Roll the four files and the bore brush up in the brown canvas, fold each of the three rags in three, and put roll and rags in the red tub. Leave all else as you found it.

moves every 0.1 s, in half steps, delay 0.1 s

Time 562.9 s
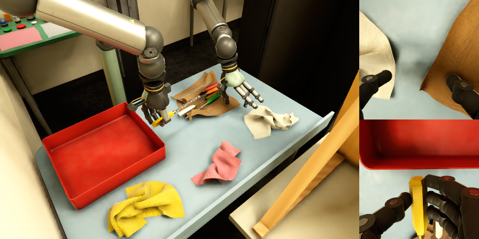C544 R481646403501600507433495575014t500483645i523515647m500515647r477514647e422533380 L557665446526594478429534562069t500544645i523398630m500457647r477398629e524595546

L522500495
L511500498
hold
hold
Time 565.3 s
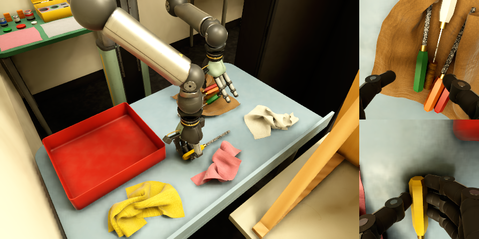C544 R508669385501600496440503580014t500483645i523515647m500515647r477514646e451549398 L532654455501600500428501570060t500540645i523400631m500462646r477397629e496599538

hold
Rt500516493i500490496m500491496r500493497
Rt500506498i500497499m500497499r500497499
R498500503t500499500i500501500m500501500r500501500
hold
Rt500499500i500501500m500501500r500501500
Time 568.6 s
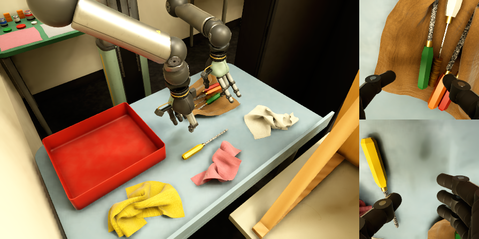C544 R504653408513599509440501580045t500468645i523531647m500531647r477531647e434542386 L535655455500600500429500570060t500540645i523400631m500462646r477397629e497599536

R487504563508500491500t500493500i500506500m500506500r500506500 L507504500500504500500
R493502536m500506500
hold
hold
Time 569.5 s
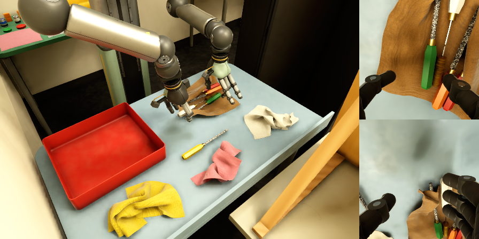C544 R502655422519597514441500580061t500460645i523540648m500539647r477540647e429546386 L536656455500600500430500572060t500540645i523400631m500462646r477397629e497599535

Rt500471499i500547487m500530499r500547487
Rt500480498i500532486r500532486
Ri500517489m500510498r500518488
Rt500493498i500510492r500510492
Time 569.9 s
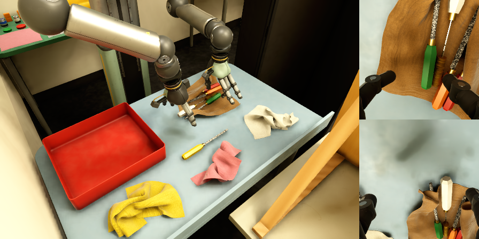C544 R502655421519597514441500580122t500431647i523591638m500571648r477592637e429546386 L536656455500600500430500572060t500540645i523400631m500462646r477397629e497599535

Ri500507494
hold
Lt500505501i500501500m500494501r500504503
Lt500515503i500506505m500487503r500510508
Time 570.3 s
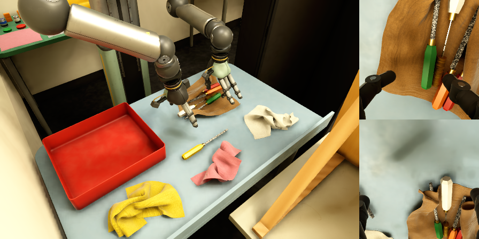C544 R502655421519597514441500580126t500425645i523601630m500574647r477602630e429546386 L536656455500600500430500572060t500540645i523400631m500462646r477397629e497599535

Lt500530501i500515510m500473502r500518512
Lt500528500i500519511m500474500r500523514
Lt500521498i500515508m500482498r500519510
Lt500510498i500507502m500488497
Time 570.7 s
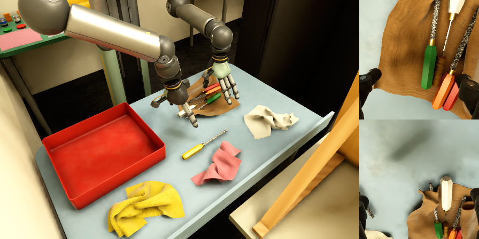C544 R502655421519597514441500580126t500424645i523602629m500574647r477602629e429546386 L536656455500600500430500572098t500559648i523411640m500443650r477411639e497599535

Lt500507498i500500499
Lt500505498
Rt500502500m500498500 Lt500501499i500503500m500501500r500503501
Rt500506500m500495500 Lt500496499i500507500m500506500r500506500
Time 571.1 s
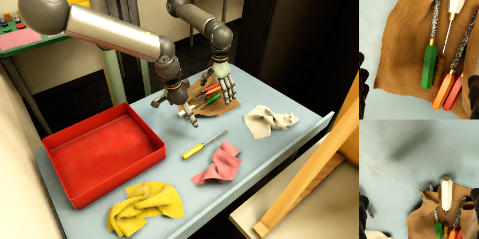C544 R502655421519597514441500580126t500424645i523602629m500574647r477602629e429546386 L536656455500600500430500572126t500575646i523424646m500427647r477425646e497599535

R499500502501498498500t500509500m500492500 Lt500492500i500510500m500509500r500509500
R501500503503498499500t500510500m500491500 L499500502t500490500i500510500m500510500r500510500
R501500503503498502500t500511500m500490500 L497500501499502502500t500490500i500510500m500510500r500510500
R505500503503498502500t500509500m500490500 L496502499t500492500i500511500m500511500r500510500
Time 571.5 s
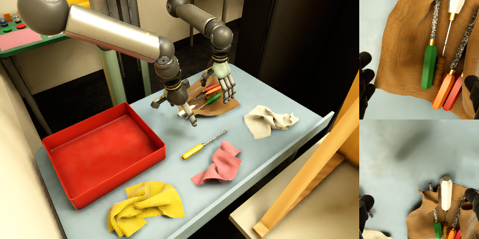C544 R502655422519597516440499580114t500433645i523602629m500565647r477602629e429546386 L536656455500600500430500572114t500568645i523435647m500436647r477435647e497599535

R505500503504496501500t500507499m500490499 Lt500493500i500511500m500511500r500511500
R504500505506496502500t500505499m500490499e513494502 L497502501t500494500i500511500m500511500r500511500
R504500505508496503500t500506500m500490500 L496502499499500502500t500493499i500511500m500511500r500511500
R507500504508496503500t500507500m500489500 L494502498t500493499i500511500m500511500r500511500
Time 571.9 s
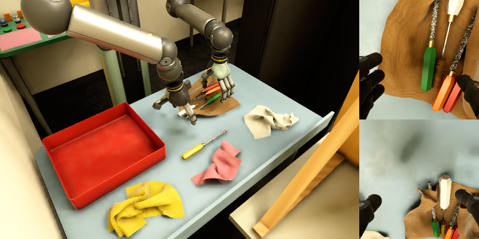C544 R503655422518596520438495578092t500442645i523602629m500553647r477602629e431545387 L536656455499600500431500573092t500559646i523448647m500449647r477448647e497599535

R507502504508496503500t500508500m500489500 L494502498t500492499i500511500m500511500r500511500
R507502504508494503500t500509500m500488500 L496502499497500501500t500491500i500511500m500512500r500511500
R507502504508494503500t500509500m500488500 L496504499t500490500i500512500m500512500r500511500
R507502504508494503500t500509500m500488500 L493504500499500502500t500490500i500512500m500511500r500512500
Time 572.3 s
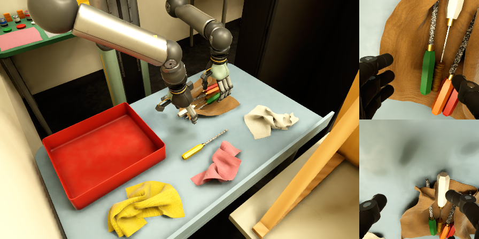C544 R504656423514595526435489576072t500450645i523602629m500540647r477602629e434546388 L535657454498600499431500573071t500551645i523461647m500462647r477461647e496599535

R507502504509494504500t500508500m500488500 L494504498499500502500t500490500i500505500m500505500r500506500
R508502506511494502500t500508500m500488500 L494504498t500490500i500505500m500504500r500506500
R508502506511494502500t500509500m500493500 L494504498499500502500t500489500i500504500
R507502504509494504500t500511500m500495500 L493504500t500488500
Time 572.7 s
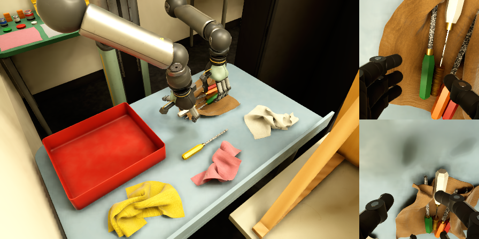C544 R506656424511594533432483571049t500459645i523602629m500526647r477602629e437546389 L534658453497600498431500573051t500540645i523470647m500472647r477471647e496599535

R507502504508494503500t500512500m500496500 L494502498499500502500t500498499i500503499m500503499r500503499
R507502504508494503500t500512500 L494502498t500494499i500505499m500505499r500505499
R506502506508494503500t500512500 L494502498497500501500t500497500i500500499m500501500r500501500
R507502504509496501500t500505498i500499501m500491497r500499501 L494504498t500496500i500501500m500501500r500501500
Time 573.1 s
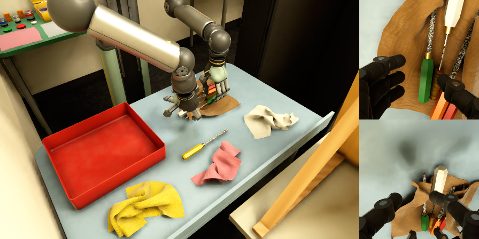C544 R508657425507591540430476567031t500471645i523602629m500520647r477602629e442547392 L532659453496600498431499572039t500532645i523475646m500475646r477475646e495599534

R507502504509496501500t500501500i500500501m500499500r500501500 L494504498499500502500t500491498i500503499m500502499r500503499
R505502503508494503500t500502500m500501500 L494502498t500499500i500499500m500498500r500498500
R504502505508494503500t500506499i500499501m500495499r500499501 L496502499499500502500
R504500505506496502500t500513496i500494505m500483493r500496504 L496502499i500497501
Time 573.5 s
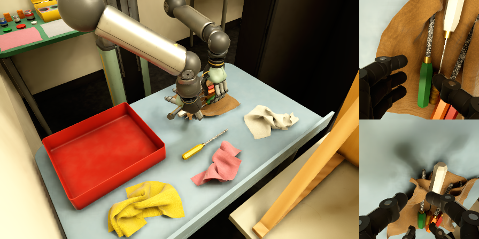C544 R509658425504588546427471562023t500476645i523603629m500517646r477603629e447548395 L531660452495600497431499572031t500525644i523477646m500476646r477477646e495599534

R504500505504498501500t500501500i500500499m500503501r500501499 L494502501499500502500
R503500502504498501500t500498501i500502498
R501500503504498501500 L497500501
R501500503502498501500m500505501 L497500501
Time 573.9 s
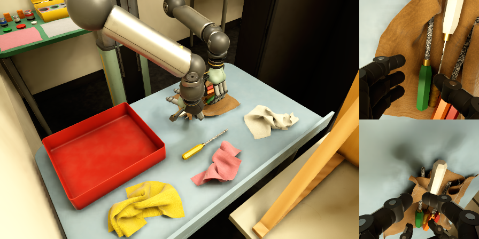C544 R510658426502586550426467559015t500481644i523601630m500514645r477602630e450548397 L531661452494600496431499572036t500528645i523474647m500474646r477474646e494599534

hold
hold
hold
R499502502 L497504501
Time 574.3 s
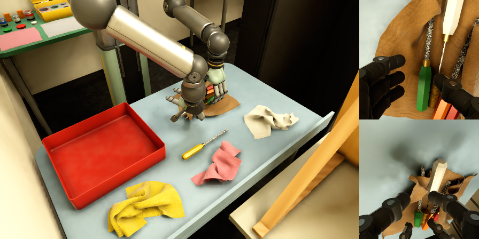C544 R511658426501586551426466558022t500479645i523603629m500519646r477603629e451549398 L531661452494600496431499572036t500528645i523474647m500474646r477474647e494599534

R502508504 L499512502
R504516505 L500520500
R507520507 L500524500
R507520507 L500522500
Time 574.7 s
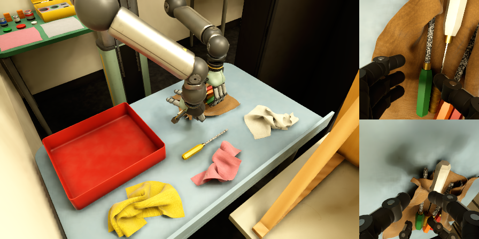C544 R511661427501586551426466558022t500479645i523603629m500519646r477603629e453550400 L530665452494600496431499573036t500528645i523474647m500474646r477474647e495599534

R507520507 L502518501
R506518506 L504514498
R504514508 L507508493
R501510506 L510504492
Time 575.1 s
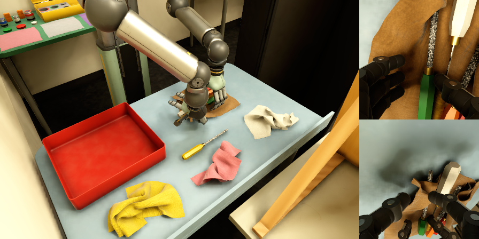C544 R513665428501586551426466558022t500479645i523603629m500519646r477603629e456553404 L531668451494600496431499572036t500528645i523474647m500474646r477474647e497599534

R501510506 L512504493
R499506504 L512502501
R499504504 L512500508
R498502503 L511498512
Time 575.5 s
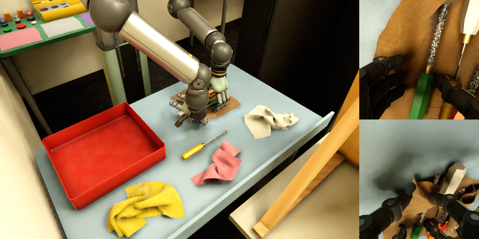C544 R514668429501586551426466558022t500479645i523603629m500519646r477603629e458554407 L534669450494600496431499572036t500528645i523474647m500474646r477474647e499599532

R497502505 L513498513
L512498510
R496502502t500499501 L507500507
hold
